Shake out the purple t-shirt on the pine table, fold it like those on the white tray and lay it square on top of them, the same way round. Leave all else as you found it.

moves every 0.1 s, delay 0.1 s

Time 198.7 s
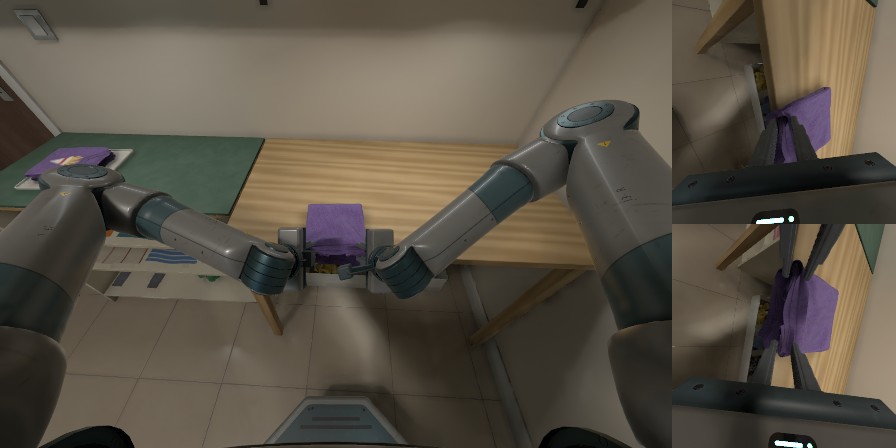C547 R515636350485573566500433574026e594548337 L482636351516573566500433574025e392571332 E500548

R500498497
hold
hold
hold
B499500500
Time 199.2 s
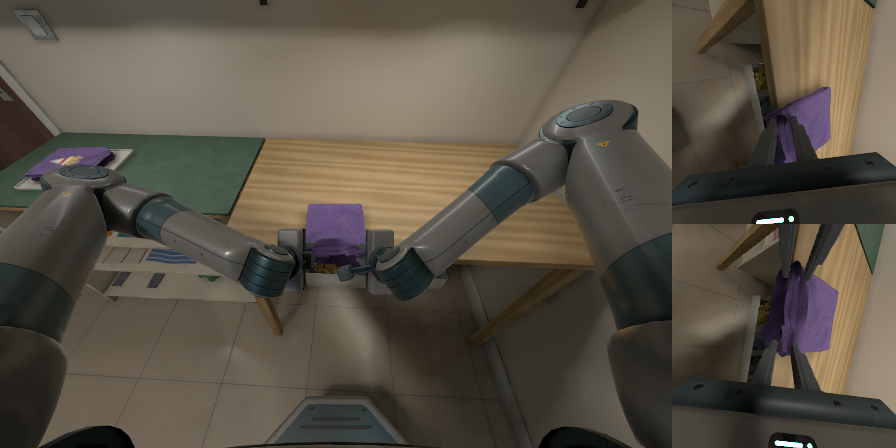C547 R515635350485573566500433574026e594548337 L482635351516573566500433574025e392571332 E500548

B490500500
B477500500
B467500500
B467500500
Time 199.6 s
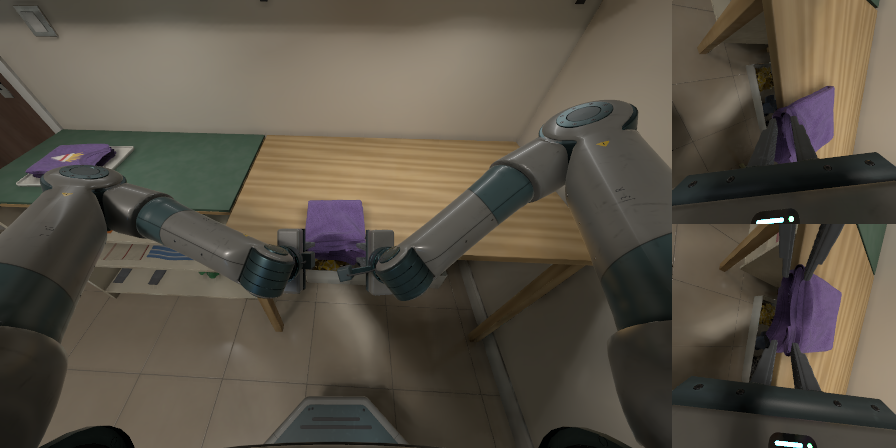C548 R515636349485574566500433574026e594548337 L482636350516573566500433574025e392571332 E500548

L501498498500500500500 B478500500
hold
hold
hold
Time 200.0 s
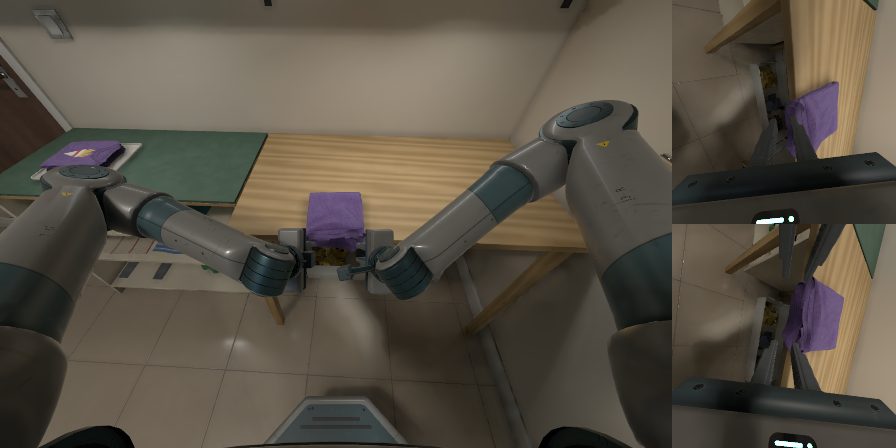C547 R515636350485573566500433574026e594549338 L482636352516573566500433574025e392571333 E500548

hold
hold
hold
hold
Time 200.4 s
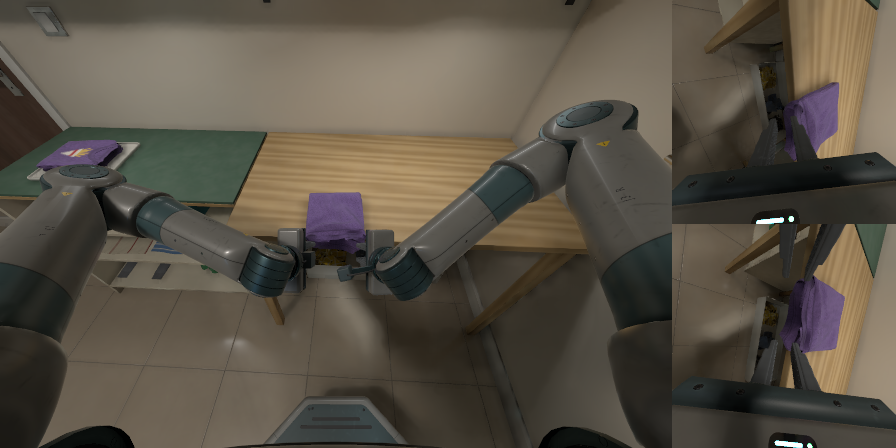C547 R515635350485573566500433574026e594548338 L482635351516573566500433574025e392571333 E500548

hold
hold
hold
hold
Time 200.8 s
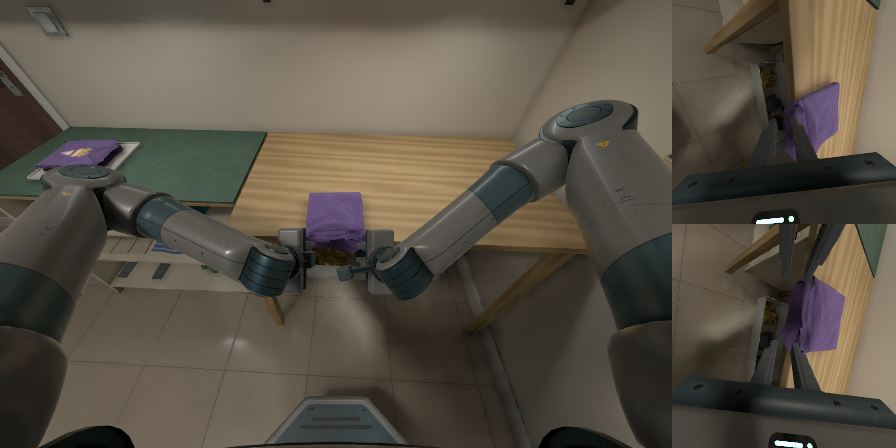C547 R515635350485573566500433574026e594548337 L482635351516573566500433574025e392571332 E500548

R500498500500500500508 L500498501500500500509
R501497503501500500528 L499497503501500500528
R502495506 L498495507
R503494509501500501523 L497494509501501500524
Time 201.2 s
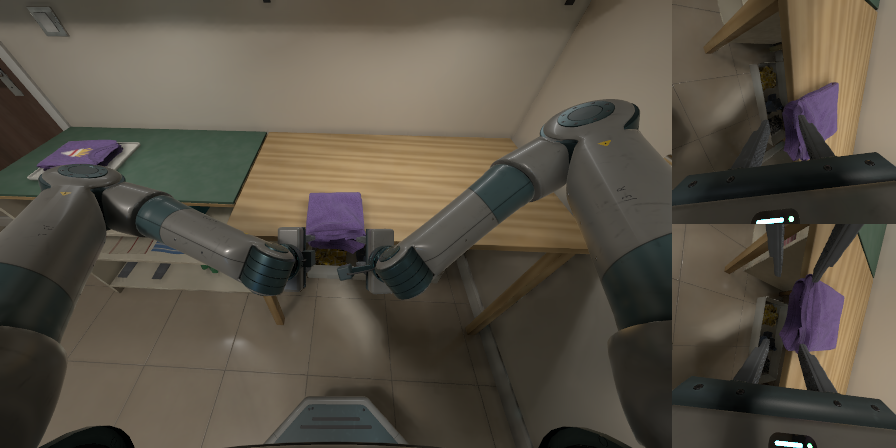C547 R515635351485573567500433574054e594548337 L482635352516573566500433574053e392570332 E500548

R503493512501499501500 L497493512501501499500
R504492514502499501520 L497492514502501499519
R504492515 L497492516
R504492515502500501508 L497492517502500500508
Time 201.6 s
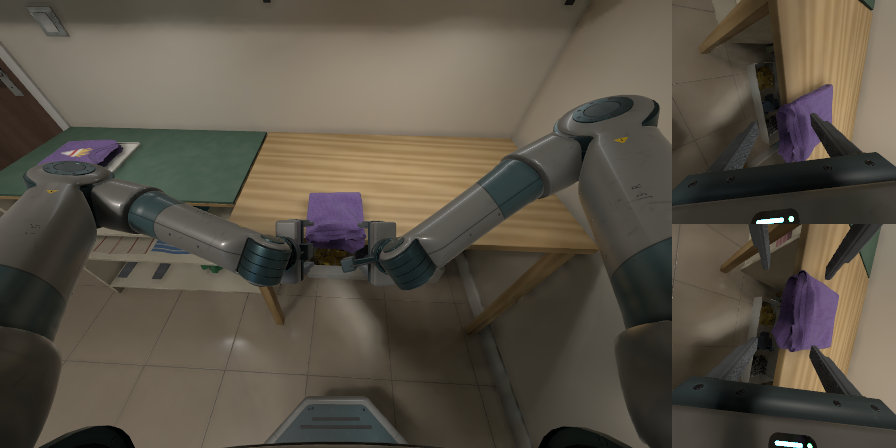C547 R516633355484572568501431573097e598546335 L481633357517572567500431573097e389568331 E500548

R503494514e506490497 L497494516
R502495514e505493497 L499495515
R501498513e503495498 L500498513501501499500
R500502513e502498499 L501501513
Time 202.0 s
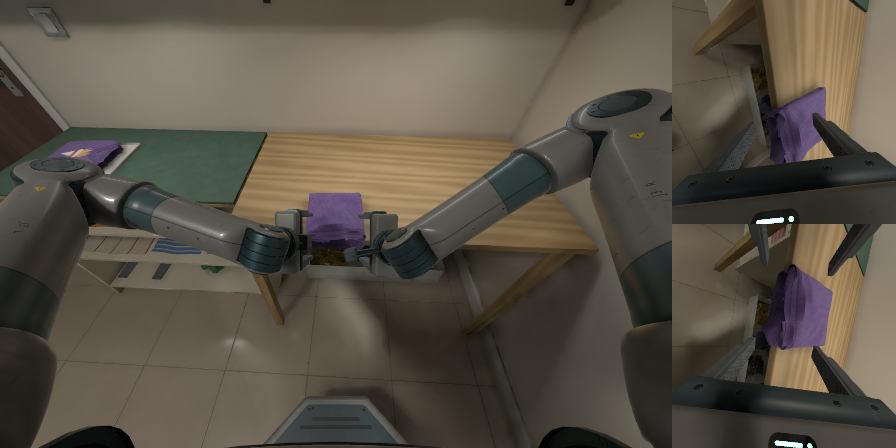C547 R517631360483571568501431572105e600543334 L480632362517571568500431572105e387566330 E500548

R498505513e501502500 L502505513
R498509513e498505501 L502508513500500500500
R497512513e498511501 L503513513
R497514513e501519500 L504514513
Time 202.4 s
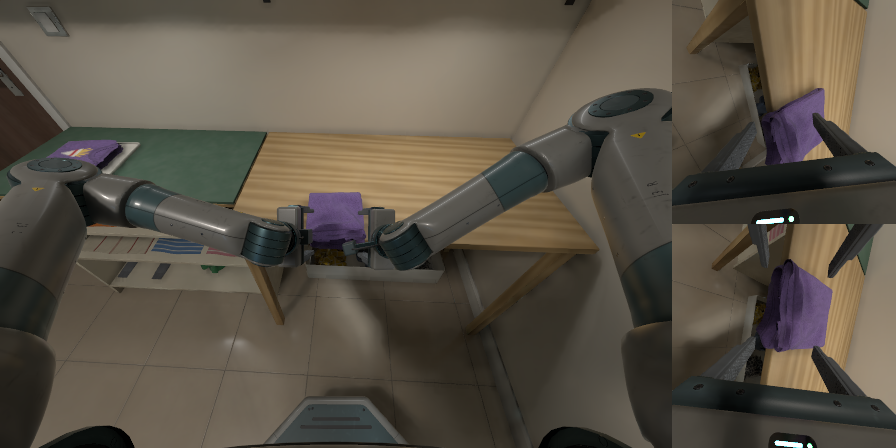C547 R517634365483571569501431572105e600544335 L481634367518571568500431572105e387566330 E500548

R496515512e505526499 L504516512
R496516511e504525499 L504515512e503507501
R497514511 L504514510e505507501
R497512509 L503512509e505506501
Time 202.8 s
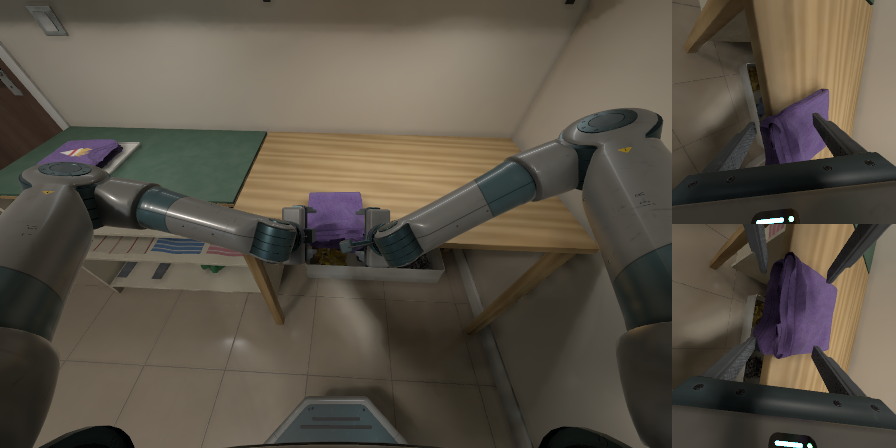C547 R515639369483571568501431572105e600552334 L482639371518571568501431572105e388569331 E500548

R497510506 L503510506e504506501
R498507504 L502506504e503503501
L501503501
L500501500
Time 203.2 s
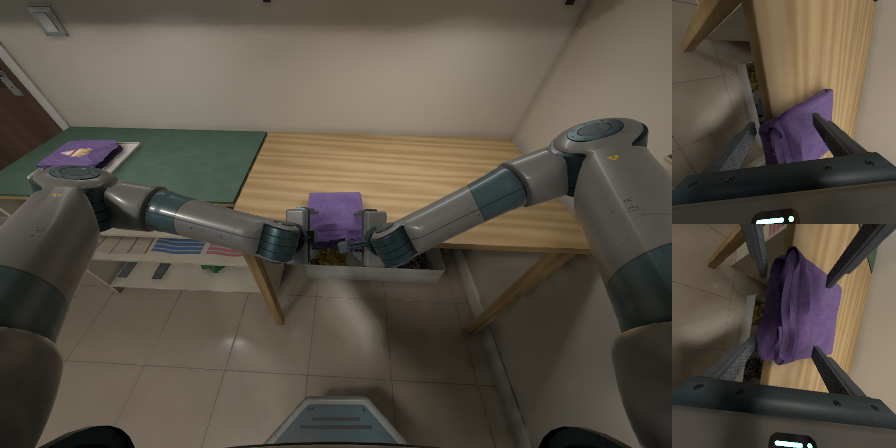C547 R515642371483571568501431572105e600554335 L483642373518571568501431572105e390570331 E500548

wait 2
R500499499
hold
R500498499 L500498499
R500496499 L500496499
R500494498 L500494499
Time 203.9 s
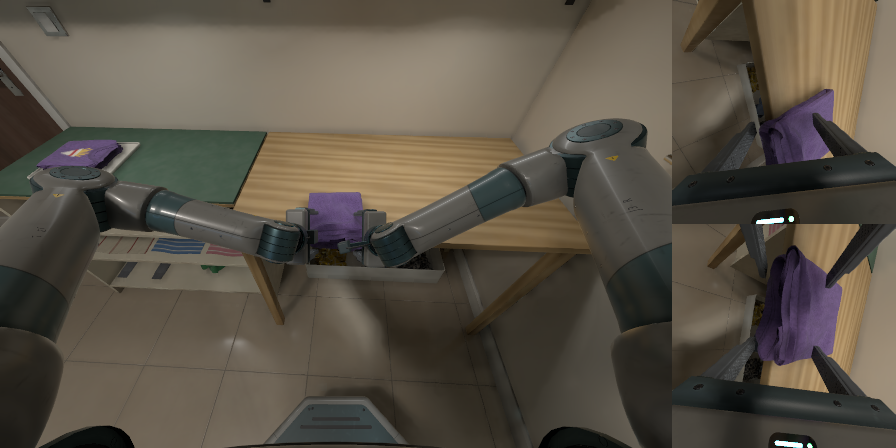C547 R515642371483571568501431572105e600554335 L483642373518571568501431572105e389570331 E500548

R500492498 L500492498
R500491497 L500491497
R500491497 L500491497
R500492496 L500491496
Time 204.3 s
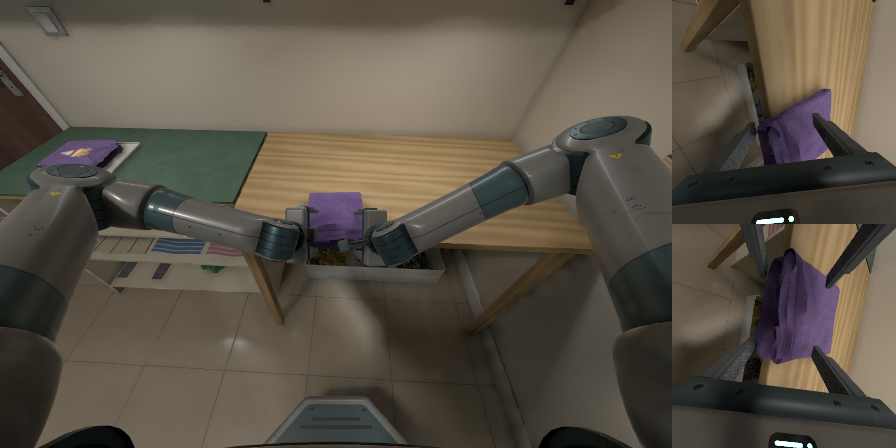C547 R515640371483571568501431572105e600552335 L483640373518571568500431572105e389569331 E500548

R500492495 L500492495
R500492494 L500492494
R500492494 L500492494
R500492495 L500491495
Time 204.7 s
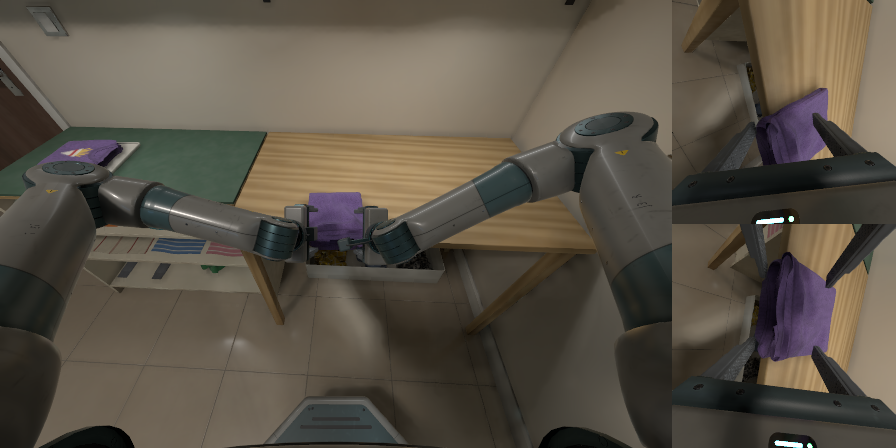C547 R515638370483571568501431572105e601551334 L483638371518571568501431572105e389568331 E500548

R500491497 L500491497
R500489498 L500490498
R500488498 L501489498
R500488499e499488500 L501488499
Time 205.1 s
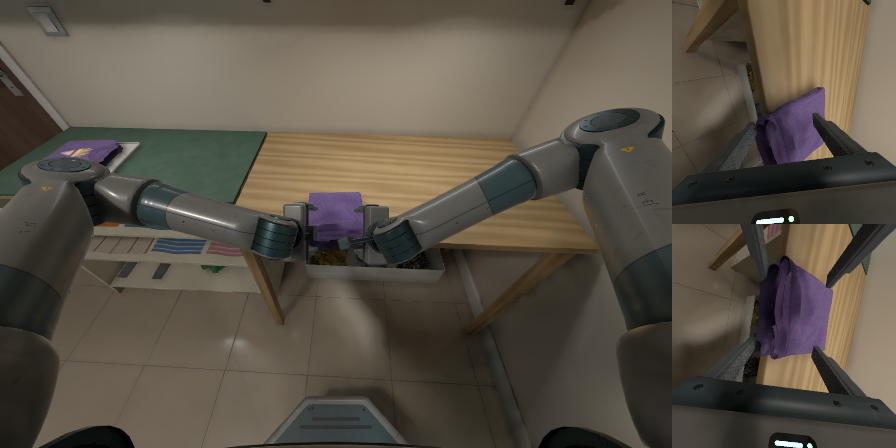C547 R515635369483571568501431572105e601549334 L483635371518571568501431572105e389566331 E500548

R500489499e499488500 L501488500
R500490501e498489500 L500489501
R500490502e501493499 L500490502
R500490503 L500491502
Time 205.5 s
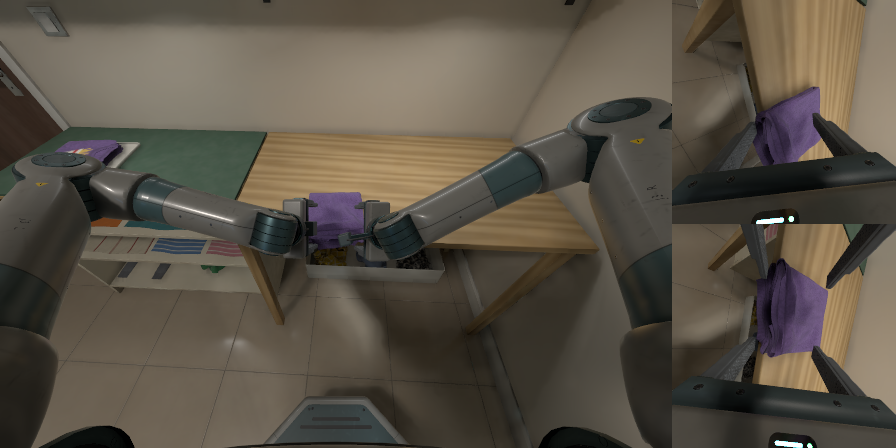C547 R515631369483571568501431572105e601545334 L483631371518571568500431572105e389564332 E500548

R500492503 L500492503
R500494504 L500494503
R500496504 L500495504
R500497505 L500497505
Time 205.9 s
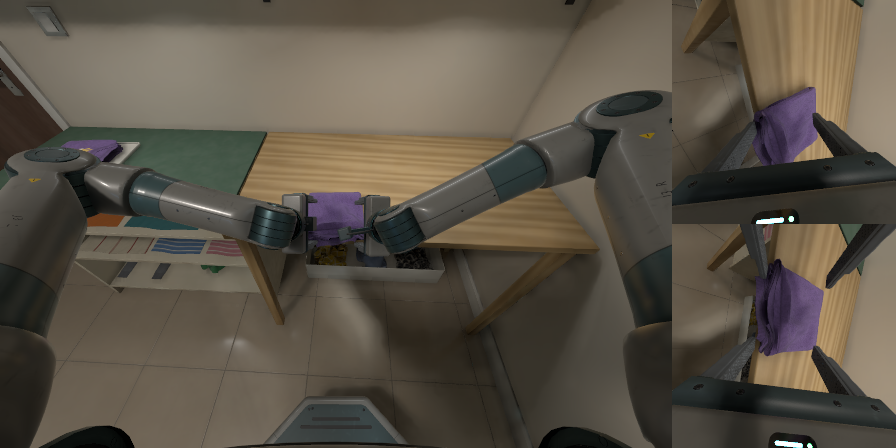C547 R514629370483571568501431572105e601543334 L483629372518571568501431572105e388562332 E500548

R500497505 L500497505
R500498505 L500498505
R500498505 L500498505
R500499505 L500499506
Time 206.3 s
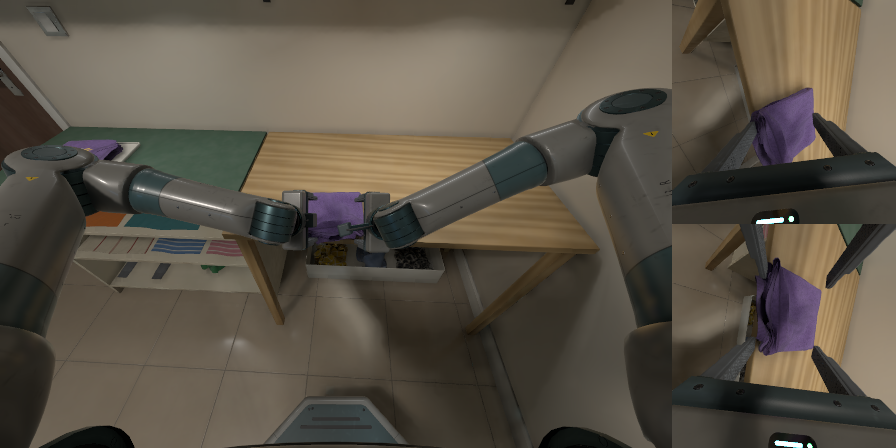C547 R514628372483571568501431572105e602543334 L483628374518571568501431572105e388561332 E500548

R500499506 L500500506
R500501507 L500501507
R500502508 L500502507e502498501
R500502507 L500502507
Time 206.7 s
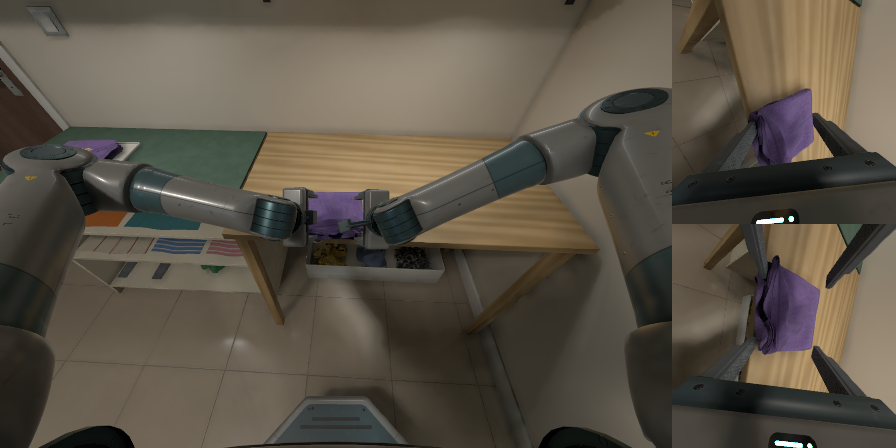C547 R514629375483571568501431572105e602543334 L483629377518571568500431572105e388561332 E500548

R500501506 L501501505
R500501503 L500501503
R500500501
hold
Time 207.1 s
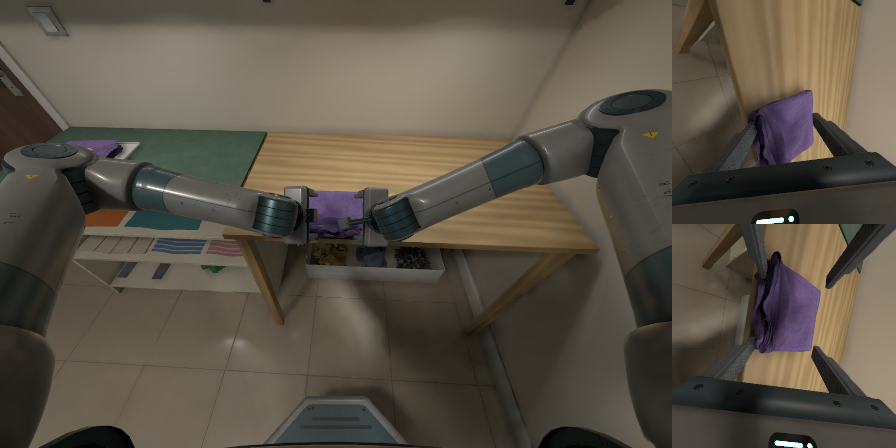C547 R514630377483571568501431572105e602544334 L483630378518571568501431572105e389561332 E500548

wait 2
R500499496 L500499497
R500499494 L500499494
R500499489e498498501 L500498490
R501498486e499500500 L500498486
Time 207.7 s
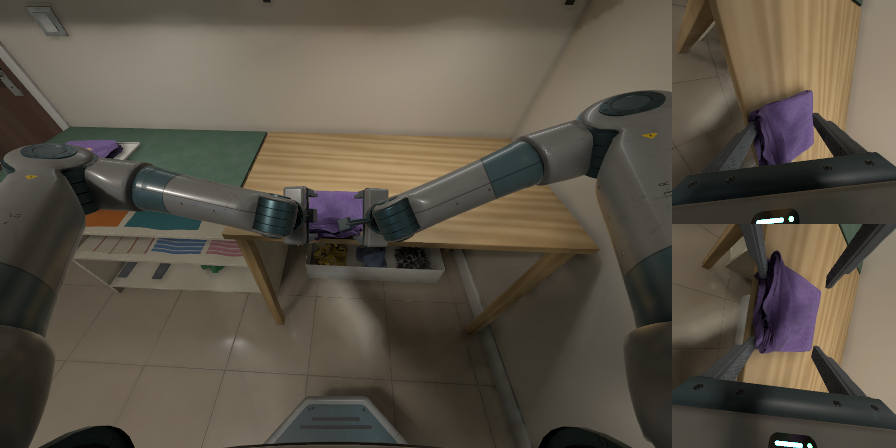C547 R514630376483571568501431572105e602544334 L483630378518571568500431572105e388561332 E500548

R500498484e498499501 L501498484
R500498483 L501498483
R500497486 L501497486
R500498489 L500498489
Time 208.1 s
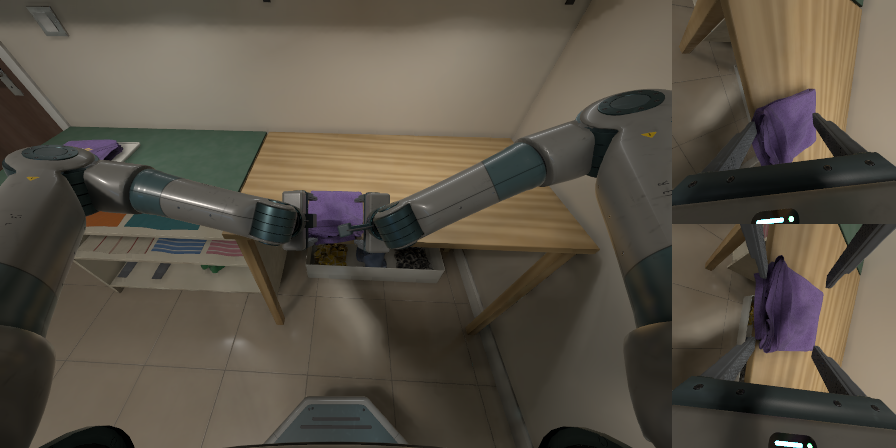C547 R515629371483571569501431572105e601544334 L483629373518571568500431572105e389562332 E500548

R500498493 L500498493
R500497496498500500495 L500497496498500500495
R500497498496500499500 L500496498496500500500
R501495500494500499495 L500495500494500500495
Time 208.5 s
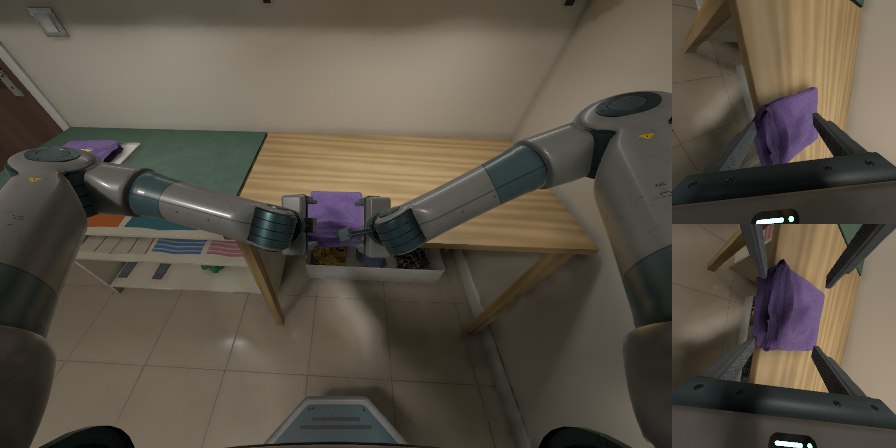C547 R514629369483572568501431573100e601543334 L483629371518572567501431573100e388561332 E500548

R501495500492500499500 L499495500492500501500
R501494500490500500494 L499495500490500501494
R500494500488500500500 L500494500488500500500
R501493500487500500494 L500494500487500500494
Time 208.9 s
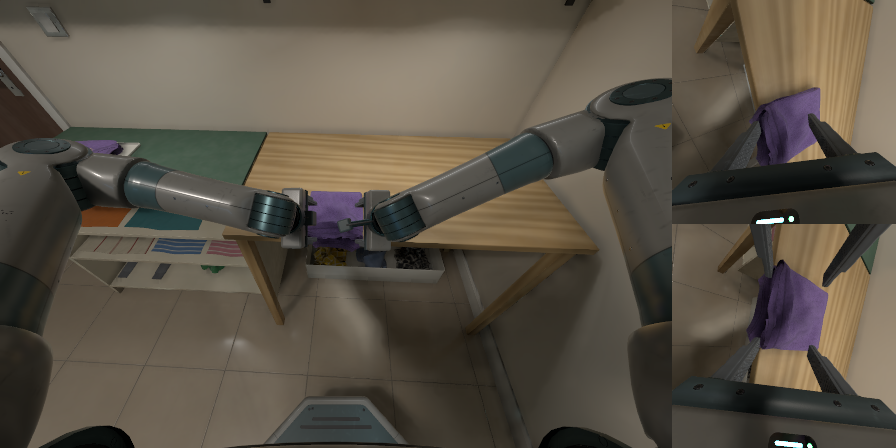C547 R515628369484578561500439579089e602537333 L482628371517578560501439579089e388557332 E500548

R501493500486500500500e499478496 L500493500486499500500
R501493500486500500493e499477496 L499493500486499500493
R500493500485500500500 L500493500485500500500
R500493500485500500494 L499493500485500500494
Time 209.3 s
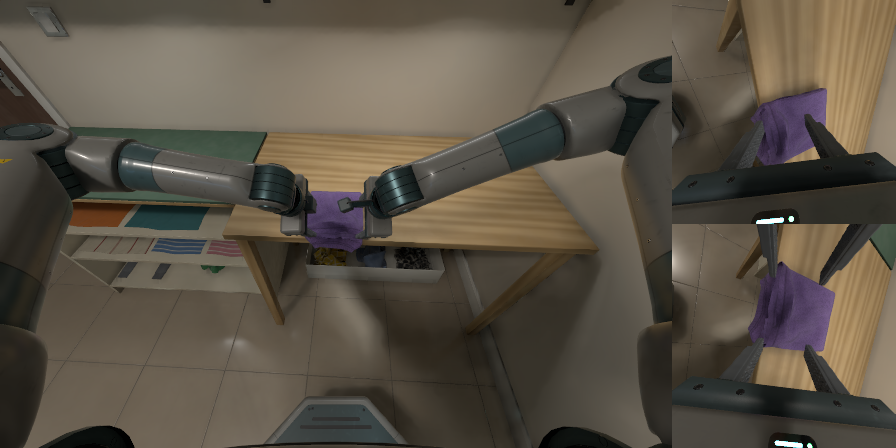C547 R515626369484587547500452588076e602530331 L482626371517587547500452588076e388551332 E500548

R500493501485500500500 L500493500485500500500
R500493500486500500495 L500493500486500501495
R501494500487500500500 L500494500487500501500
R500495500488500500496 L500494500488500500496e507491503
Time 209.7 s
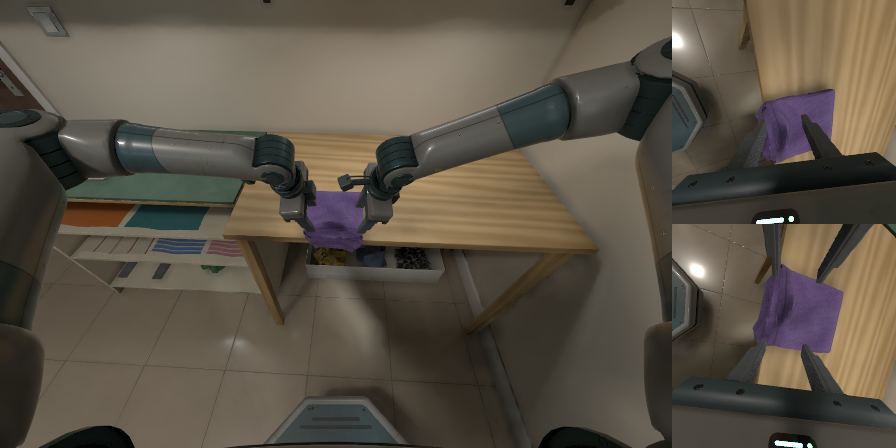C547 R515624370484593532500468595065e602526331 L482624372516594532501468595065e390547333 E500548

R500495500490500500500 L499495500490500500500
R500495500491500500500 L499495500491500500500
R500496499494500500500e495499502 L500497499494500500500
R500498499496500500500 L501497499496500500500
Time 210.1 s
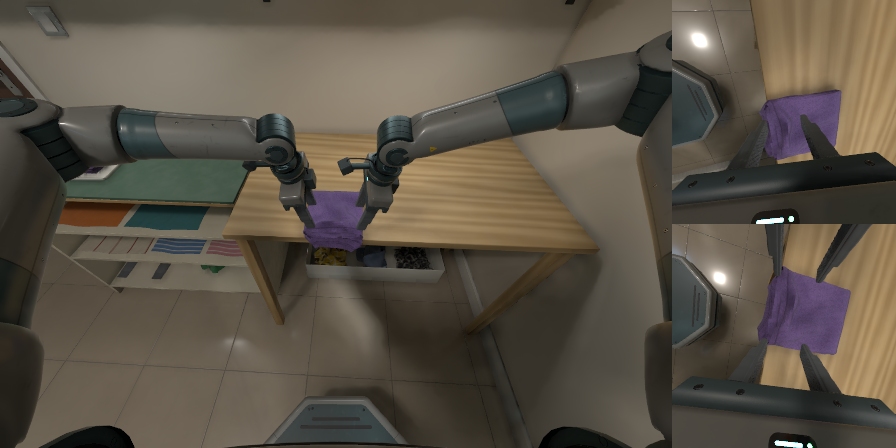C547 R515622370484597520500480598061e601525331 L482622372516597520501480598061e391544333 E500548

R500498499498500500500 L500498499498500500500
L500499499
hold
hold
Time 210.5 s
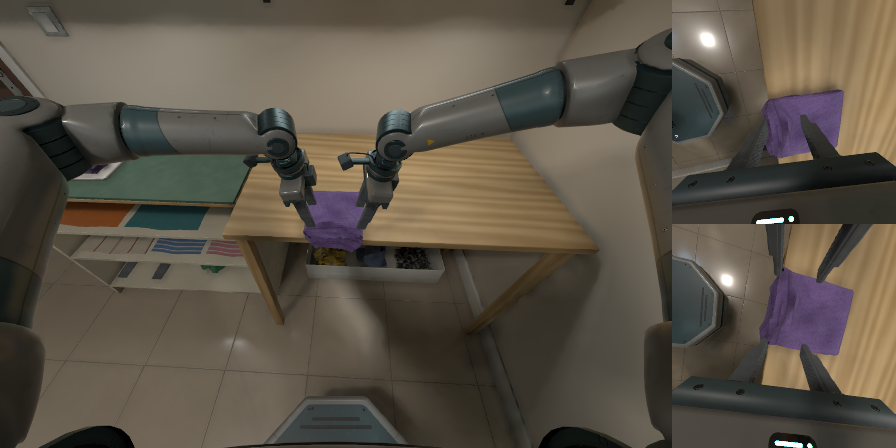C547 R515622370484597517500482598061e600525331 L482622372516597517501482598061e391545334 E500548

hold
R500500503499501500500 L500499503499500500500
R500500508498501500497 L500499508498500500497
R500500517496501500500 L500500517496500500500
R501501525495500500500 L500501525495500500500
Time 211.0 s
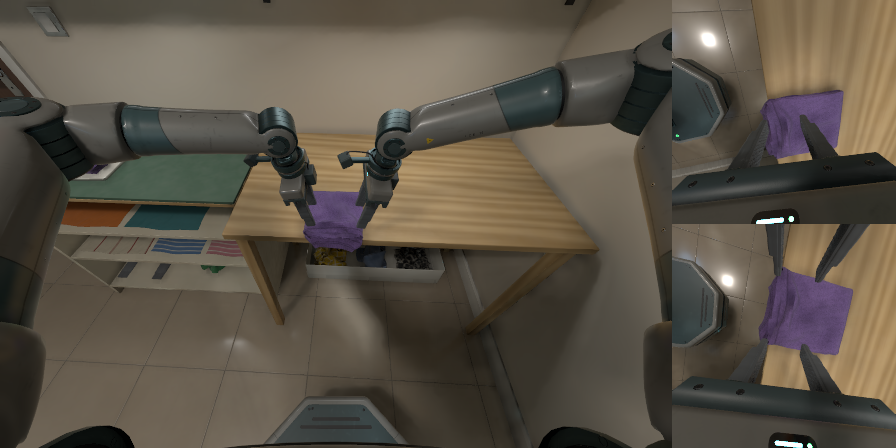C547 R515622372484597516501484599058e599526332 L482622374516597516501484599058e393545334 E500548

R501501534494501500497 L501501533494501500500
R501502539493501500495 L501501539493501500495
R501502544492501500500 L501502543492501500500
R500503546491501500500 L501503546491501501500
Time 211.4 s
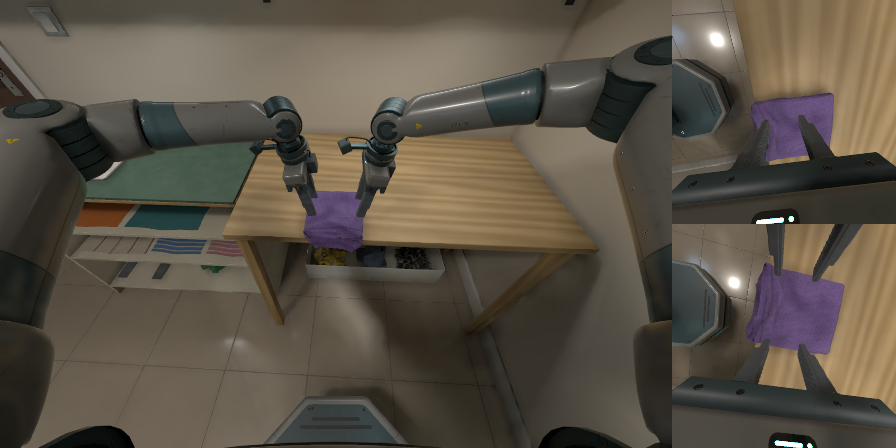C547 R516623382484598510502490600053e596529334 L482623383516598509502490600053e397547336 E500548

R501503547492501500500 L501503546491501500500
R500504545492501500496 L501503545492501500496
R501504541493501500500 L501504541493501500500
R500504536494501500500 L501505536495501501500
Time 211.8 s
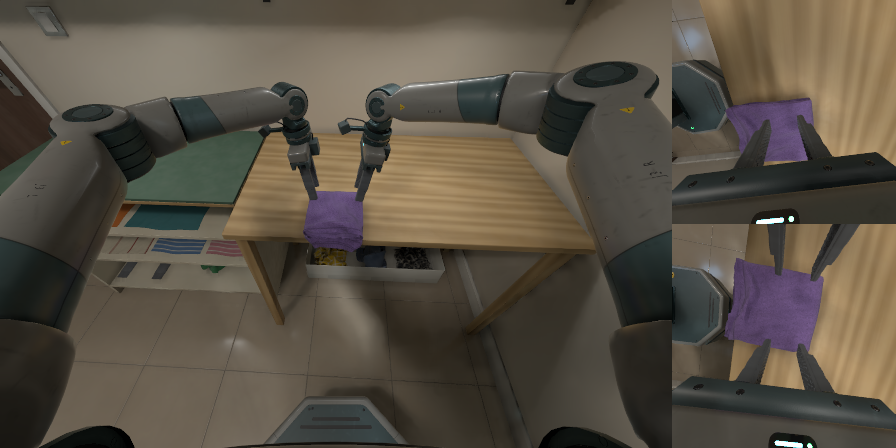C547 R516624399484599498503503600049e582540340 L483624401516599496503503600049e415551342 E500548

R501505529496501500500 L501505528496501501500
R501506521498501500500 L500505521
R501510512 L500509512499500500500
R500513507 L500514507
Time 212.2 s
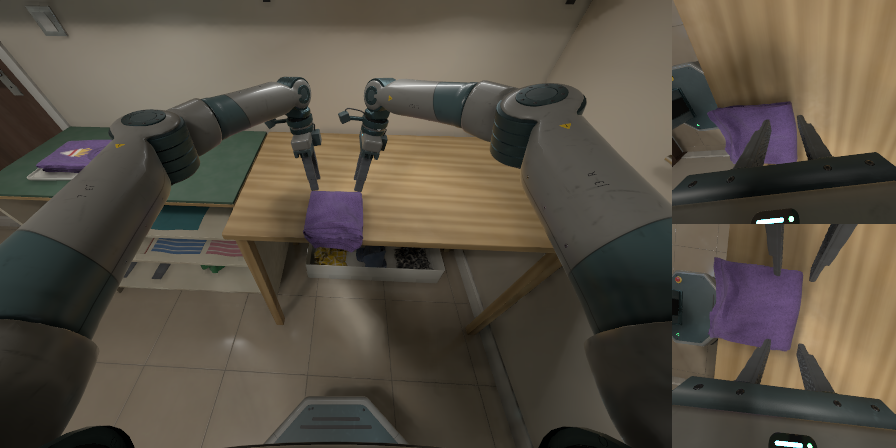C547 R516627409483598492504509600049e571546342 L483627410515598490504509599049e429554343 E500548

R500519503 L499519503e516511501
R500523502 L500523502
R500524501 L500523501
R500522501500500500500 L500522500
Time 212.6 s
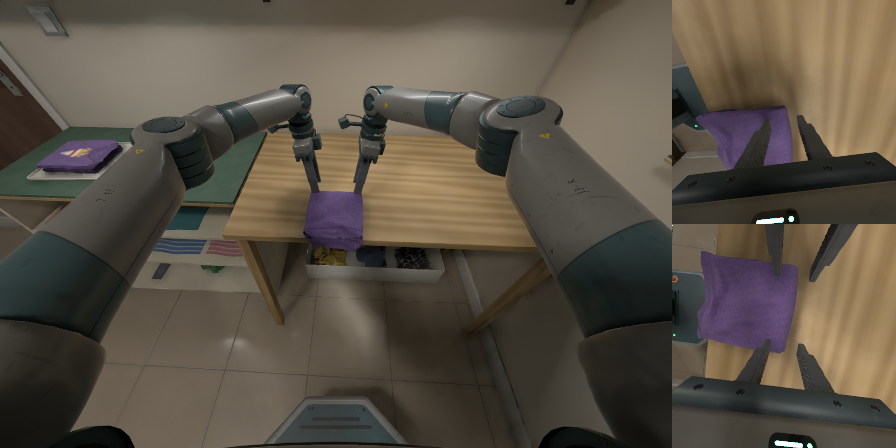C547 R516633411484598492504508600049e569551342 L483633412516598490504509599049e432558344 E500548

R500517500 L500517499
R500512499 L499512499
R500508498 L499508498
R500505498 L500505498
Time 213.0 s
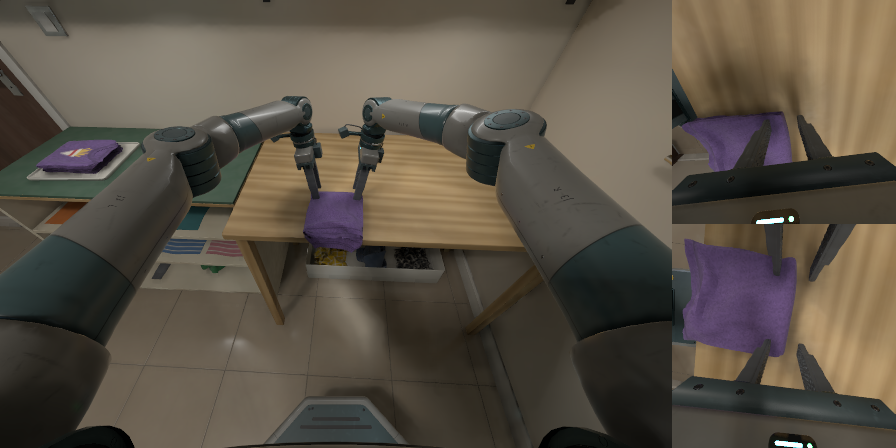C547 R516639411484598492504509600049e567554342 L483639413516598491504509600049e433561343 E500548

hold
L500501498
hold
R500500498
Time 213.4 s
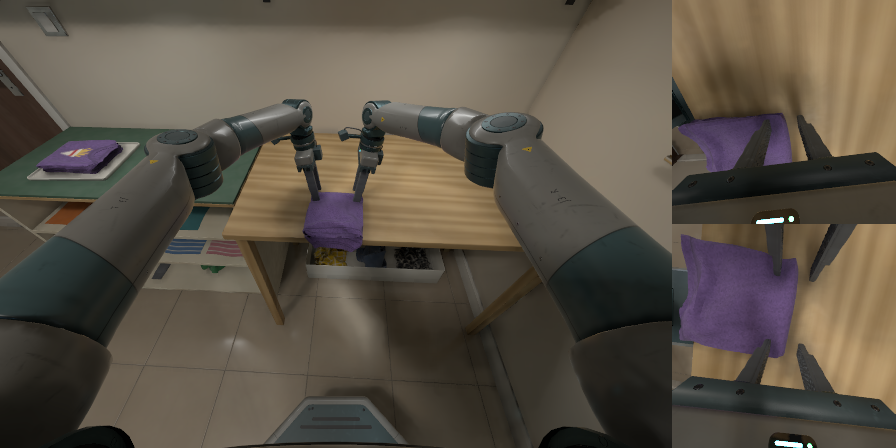C547 R516640411484598492504509600049e567555343 L483640413516598491504509600049e434562343 E500548

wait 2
R500500498500500500491 L500500497500500500491
R500500496500500500483 L500500496500500500483
R500500495 L500500495
R500500495501500500492 L500500495501500500492
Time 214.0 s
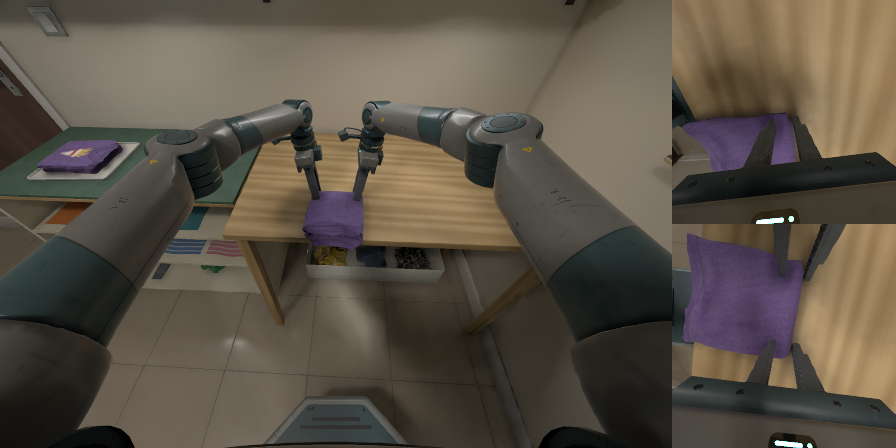C547 R516640411484598492504509600032e567555343 L483640412516598490504509599032e433562344 E500548

R500500495 L500500495
R500500495500500500490 L499500495501500500490
R500500495500500500490 L499500495500500500490
R501500495500500500493 L499500495500500500493
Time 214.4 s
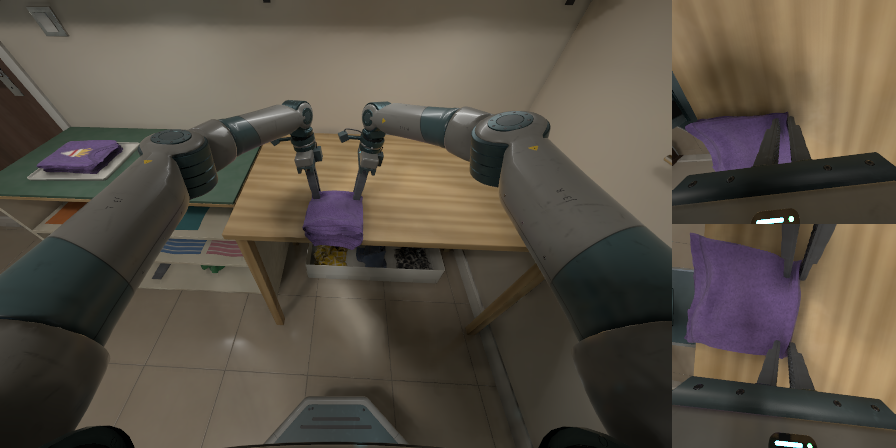C547 R516640410484598492504509600015e569554343 L483640411515598491504508600015e430561344 E500548

R501500495 L500500495
R501501494500500500495 L500501495500500500495
R500501494 L500501495500500500495
R500502495 L499501495
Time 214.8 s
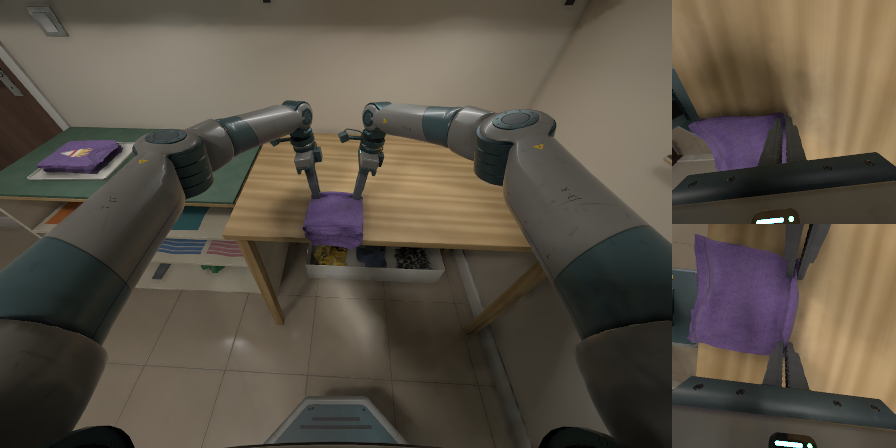C547 R516640408483598492504508600006e571553342 L483640410516598491504509600007e429561343 E500548

R500502496 L499501495
hold
hold
hold
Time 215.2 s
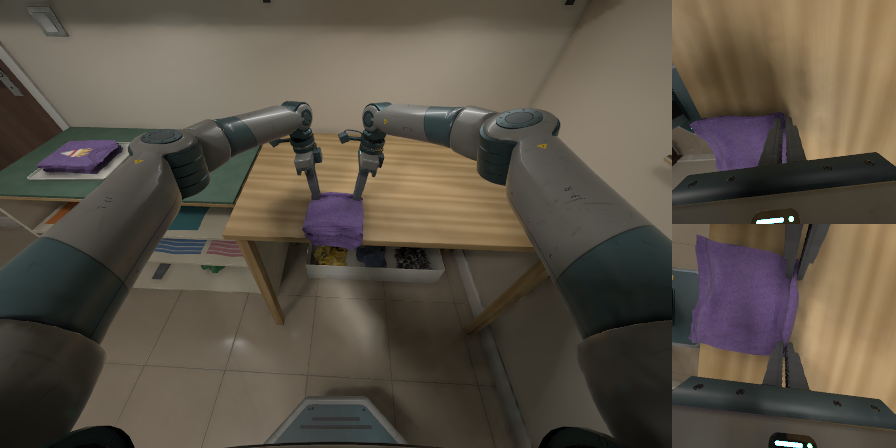C547 R516640408483598492504508600006e572553342 L483640409516598491504508600007e427561343 E500548

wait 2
R501499500 L499499500
R501497502 L499497501
R500495504 L499495502
R500494505 L499494503
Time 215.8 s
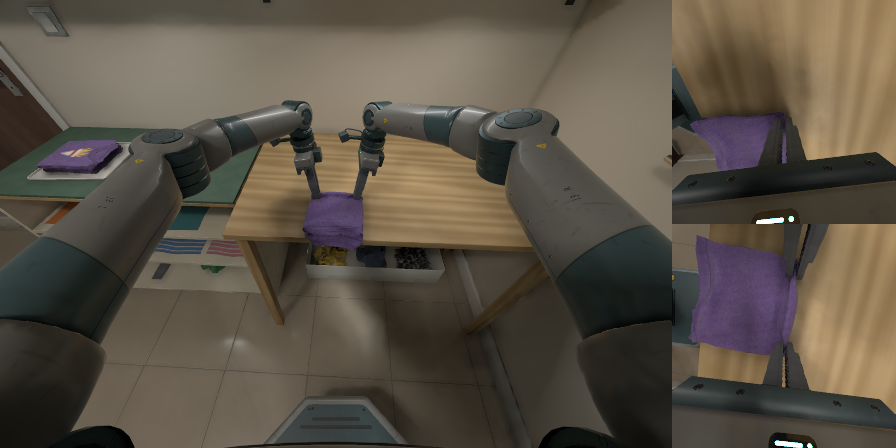C547 R516639408483598492504509600006e571553342 L483640409516598491504509600007e428561343 E500548

R500495504
hold
L500498499
hold
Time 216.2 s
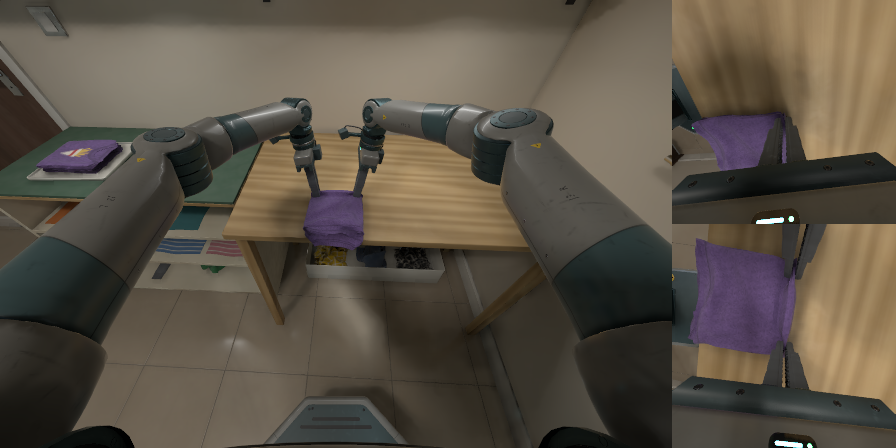C547 R516638410484598492504509600005e569553342 L483638410516598491504509600007e429560343 E500548

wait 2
L500499498
B501500500
B507500500
B518500500
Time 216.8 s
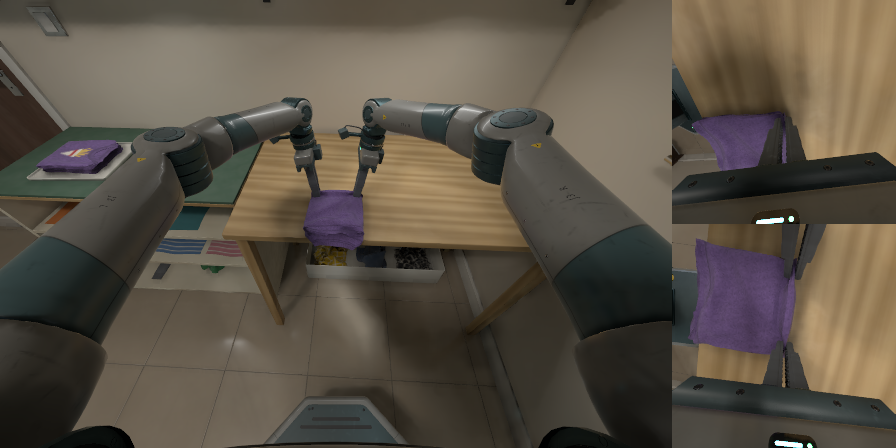C547 R516638410484598492504508600005e569553343 L483638411516598491504508600007e429560344 E500548

B529500500
B535500500
B536500500
B532500500
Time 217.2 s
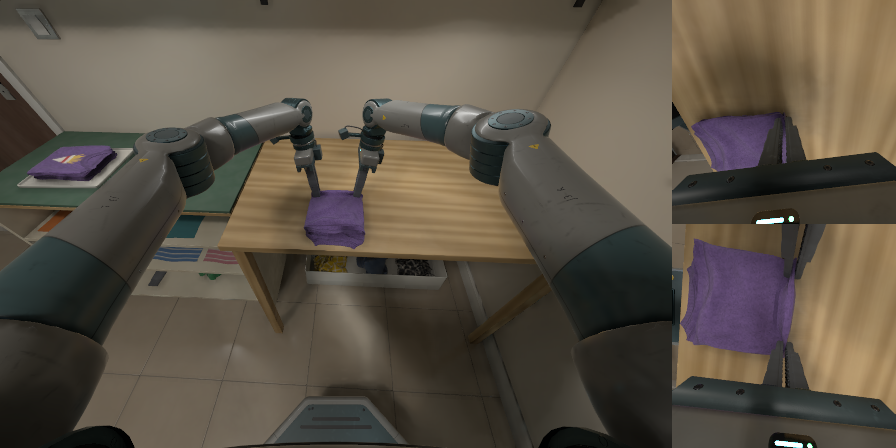C548 R516639410484598492504509600005e569553342 L483639410516598490504509599007e430560343 E500548

B524500500
B512500500
hold
hold
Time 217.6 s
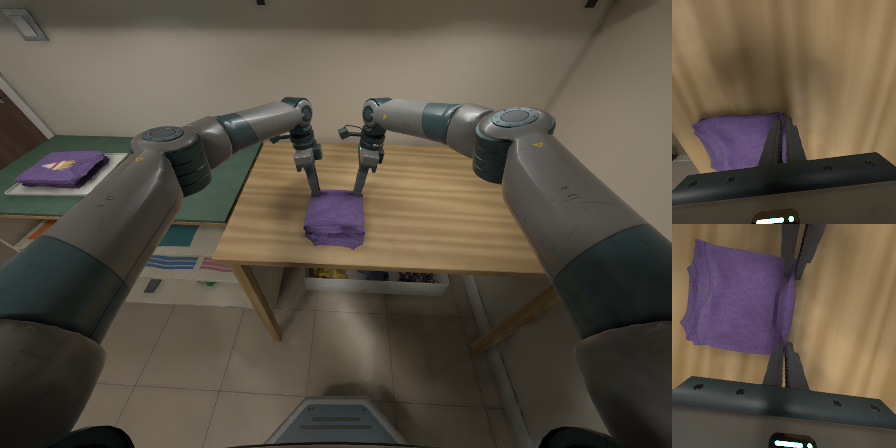C548 R516638409484598492504509600005e570552341 L483638409516598491504509600007e429560342 E500548

hold
hold
hold
hold
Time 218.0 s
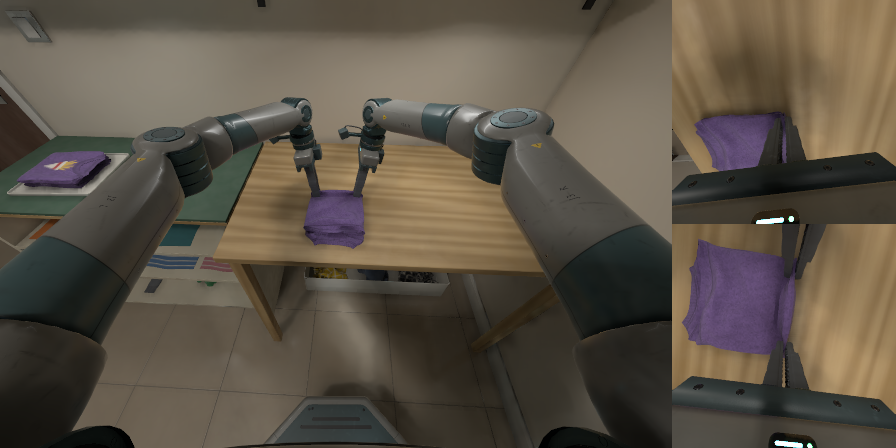C547 R516638410484598492504509600005e569553342 L483639410516598491504509600007e429560343 E500548

hold
hold
hold
hold
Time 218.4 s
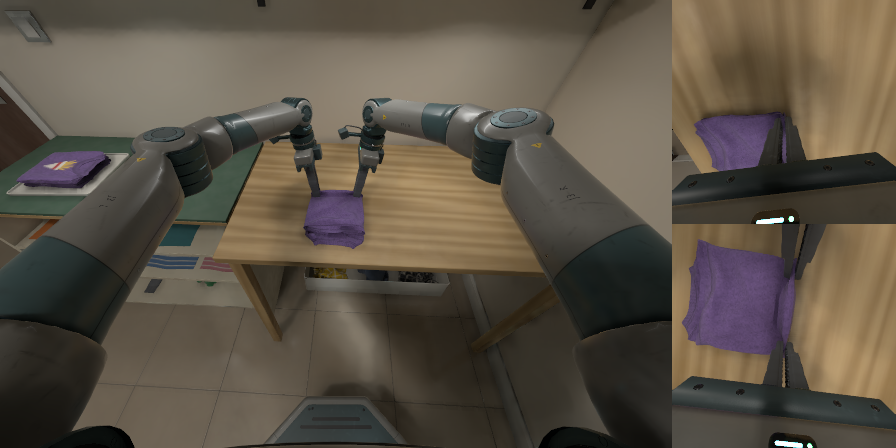C547 R516638410484598492504509600005e569553342 L483638410516598491504509600007e429560343 E500548

R500499500500500500510 L500499500500500500505
R500499502500500500519 L500499501500500500517
R500499504 L500499504
R500499505500500500510 L500499505500500500510
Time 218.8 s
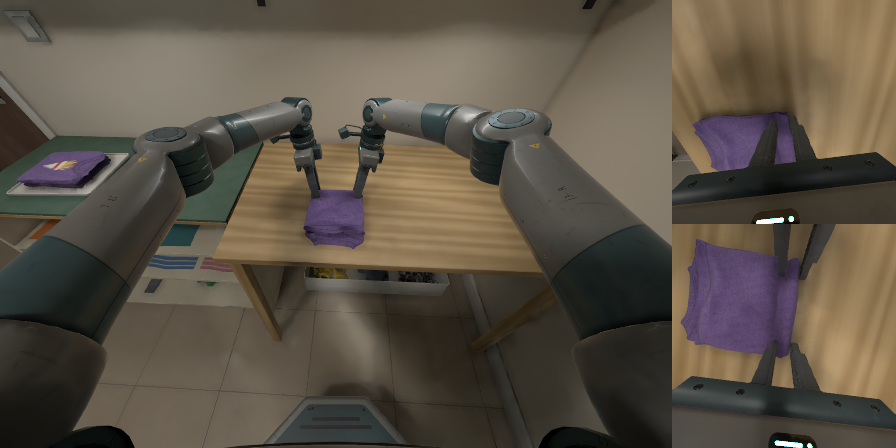C547 R516638411483598492504509600024e568553342 L483638411516598491504509600024e431560343 E500548

R500499505 L500499505
R500499504 L499499504
R500495502 L500496502
R500490500500500499503 L500491500500500500504
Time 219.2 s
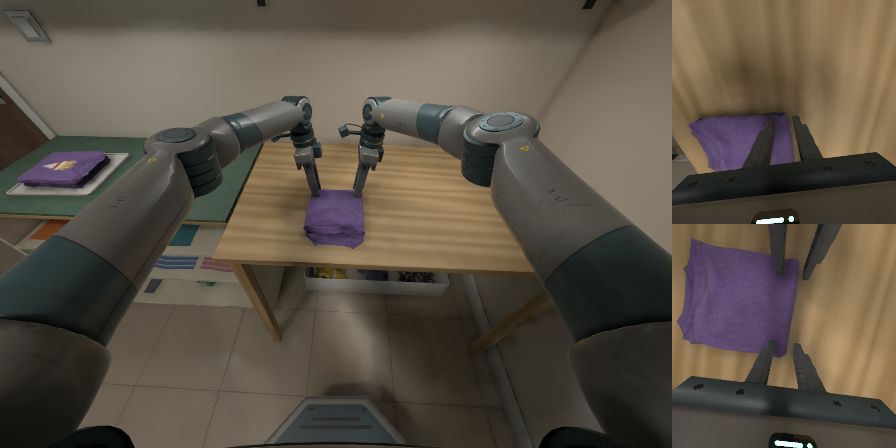C547 R516638413483598492504509600034e565554343 L483638413516598490504509599034e434561343 E500548

R499483499 L500483499
R499477498 L500477498
R500473498 L499473498
R500472497501500500503 L499471498
